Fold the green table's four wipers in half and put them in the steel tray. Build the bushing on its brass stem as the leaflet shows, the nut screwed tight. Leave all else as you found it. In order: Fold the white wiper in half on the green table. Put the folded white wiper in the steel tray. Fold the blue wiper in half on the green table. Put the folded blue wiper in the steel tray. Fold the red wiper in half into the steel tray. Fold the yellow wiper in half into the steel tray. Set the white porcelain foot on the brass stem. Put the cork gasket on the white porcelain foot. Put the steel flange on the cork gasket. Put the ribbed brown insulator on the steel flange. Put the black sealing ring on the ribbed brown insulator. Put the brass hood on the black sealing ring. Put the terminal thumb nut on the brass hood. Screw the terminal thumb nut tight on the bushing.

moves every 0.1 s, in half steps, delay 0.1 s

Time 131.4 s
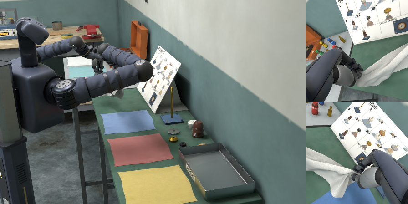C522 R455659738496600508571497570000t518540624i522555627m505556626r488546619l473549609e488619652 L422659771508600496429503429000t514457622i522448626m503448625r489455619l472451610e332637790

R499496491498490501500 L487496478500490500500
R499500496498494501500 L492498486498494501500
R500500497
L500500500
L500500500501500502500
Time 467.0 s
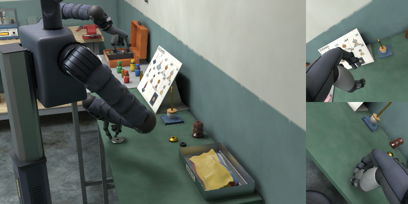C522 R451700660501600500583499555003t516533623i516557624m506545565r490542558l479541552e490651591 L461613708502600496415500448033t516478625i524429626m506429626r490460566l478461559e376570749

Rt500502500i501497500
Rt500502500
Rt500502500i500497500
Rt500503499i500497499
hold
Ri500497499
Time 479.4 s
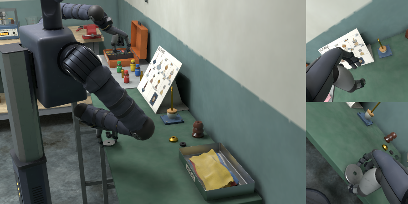C522 R447702646506600504583493555033t515515624i515582625m507544565r490541558l479540552e488654583 L461613708502600496415500448033t516478625i524429626m506429626r490460566l478461559e376570749

R499496498e505496507
R500494500r499501499l500501499
R501494502
R501494502
R500494500
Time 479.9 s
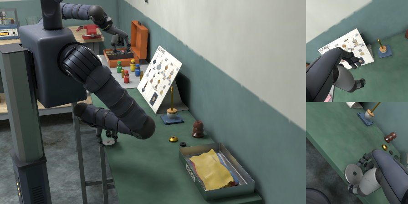C522 R447701646506600504583493555034t515514624i515581625m507545563r490542556l478542551e489653584 L461613708502600496415500448033t516478625i524429626m506429626r490460566l478461559e376570749

R500494500
R500494500
R500494500
R500494500
R500494500
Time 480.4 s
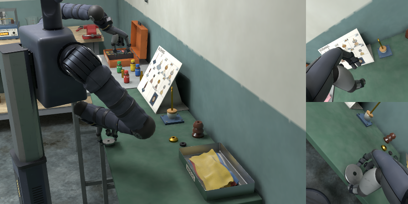C522 R447700646506600504583493555034t515514624i515581625m507545563r490542556l478542551e489653584 L461613708502600496415500448033t516478625i524429626m506429626r490460566l478461559e376570749

hold
hold
hold
R508494504
R516490508
R526486516
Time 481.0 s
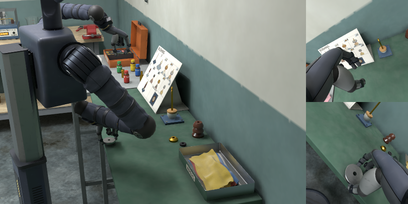C522 R448698647506600504584493555034t515514624i515581625m507545563r490542556l478542551e489653585 L461613708502600496415500448033t516478625i524429626m506429626r490460566l478461559e376570749

R535484522
R543486526e528476502
R549490527502498499500e530472501
R553492526e531472495
R556494526500498500500
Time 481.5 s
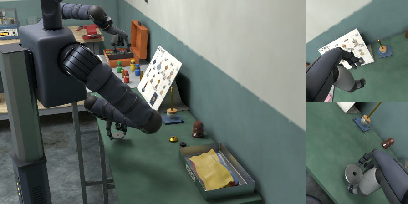C522 R459695653506600504583493555034t515514624i515581625m507545563r490542556l478542551e495648585 L461613708502600496415500448033t516478625i524429626m506429626r490460566l478461559e376570749

R554494528500496500500
R554494528
R554494528500496500500e527472496
R556494526e525470497
R554494528502496499500e522474497
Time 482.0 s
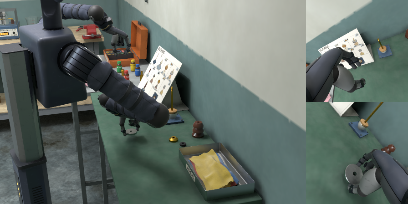C522 R474694661506600504581493558034t515514624i515581625m507545563r490542556l478542551e502641583 L461613708502600496415500448033t516478625i524429626m506429626r490460566l478461559e376570749

R551494527e518478497
R549492527500496500500e517478500
R550490528e517478503
R545488529500496500500e513480505
R545484532e513478508
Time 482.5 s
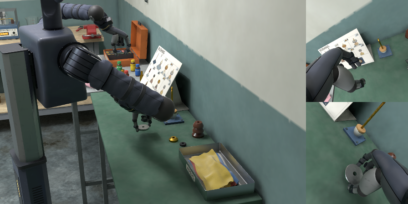C522 R487693668506600504580493560034t515514624i515581625m507545563r490542556l478542551e507635583 L461613708502600496415500448033t516478625i524429626m506429626r490460566l478461559e376570749

R544478535502498499500e513476511
R543472536502496499500e512476513
R540468535500496500500e513474515
R539464534500496500500e512474516
R536460533e512474516
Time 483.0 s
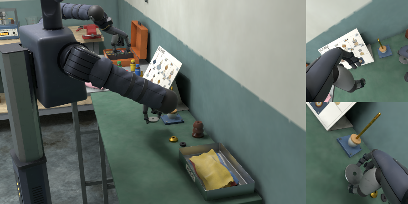C522 R499686678506600504577493563034t515514624i515581625m507545563r490542556l478542551e510628586 L461613708502600496415500448033t516478625i524429626m506429626r490460566l478461559e376570749

R530458532501496502500e510474517
R525456529e509474516
R520454525502498499500e509472516
R515448521502498499500
R514440520500498500500
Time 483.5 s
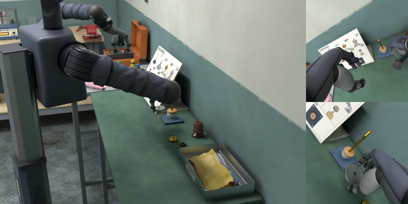C522 R506675686505600505576493565034t515514624i515581625m507545563r490542556l478542551e513621591 L461613708502600496415500448033t516478625i524429626m506429626r490460566l478461559e376570749

R513438518500496500500
R513440518
R512446521500498500500
R515452524500498500500
R519458530500498500500e502472523
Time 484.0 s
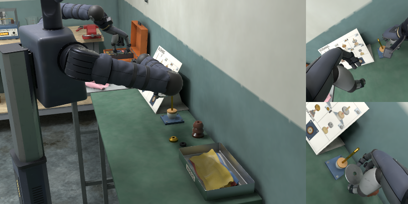C522 R510659691505600505574493567034t515514624i515581625m507545563r490542556l478542551e515614594 L461613708502600496415500448033t516478625i524429626m506429626r490460566l478461559e376570749

R525464539500498500500e499470530
R530472545500496500500
R533480546
R530488542
R527496537
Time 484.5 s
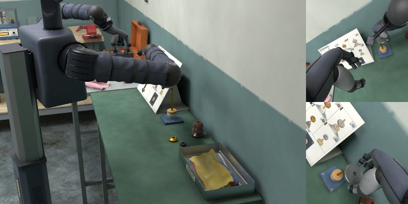C522 R517652702505600505573493568034t515514624i515581625m507545563r490542556l478542551e514608602 L461613708502600496415500448033t516478625i524429626m506429626r490460566l478461559e376570749

R521502529
R515502521
R508502511
hold
hold
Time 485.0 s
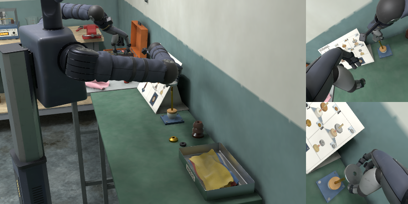C522 R522653708505600505573493568034t515514624i515581625m507545563r490542556l478542551e512607608 L461613708502600496415500448033t516478625i524429626m506429626r490460566l478461559e376570749

hold
R499500498
R499506498
R500510500
R502510499
R500508500
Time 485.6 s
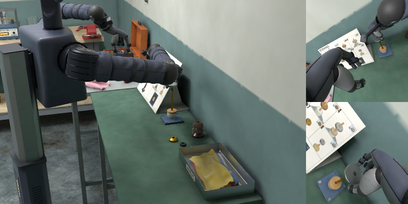C522 R522654708505600505573493568034t515514624i515581625m507545563r490542556l478542551e512608608 L461613708502600496415500448033t516478625i524429626m506429626r490460566l478461559e376570749

R499510498
R499510498
R500510500
R500510500
R499510498
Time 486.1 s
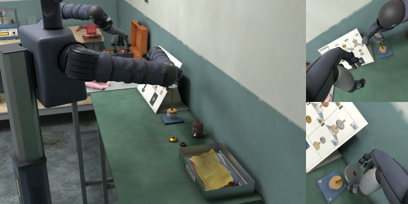C522 R522657708505600505573493568034t515514624i515581625m507545563r490542556l478542551e511610608 L461613708502600496415500448033t516478625i524429626m506429626r490460566l478461559e376570749

R499510498
R500508500
R500502500
hold
hold
hold
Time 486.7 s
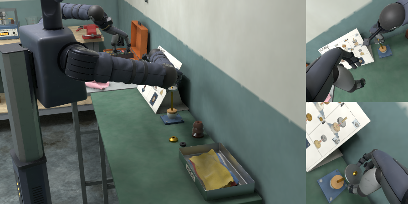C522 R522660708505600505573493568034t515514624i515581625m507545563r490542556l478542551e511611608 L461613708502600496415500448033t516478625i524429626m506429626r490460566l478461559e376570749

hold
hold
R500496500
Re503492500
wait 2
R499506498501500502500
R499510498502500503500
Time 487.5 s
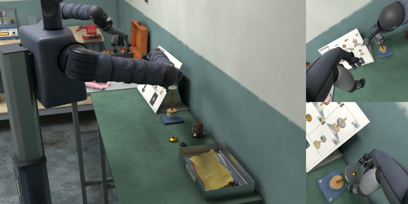C522 R522659708505600505573493568034t515514624i515581625m507545563r490542556l478542551e511610608 L461613708502600496415500448033t516478625i524429626m506429626r490460566l478461559e376570749

R500514497503500505500
R500516497506498505500
R502520496509498509500
R502526496510500510500
R502526499511500512500
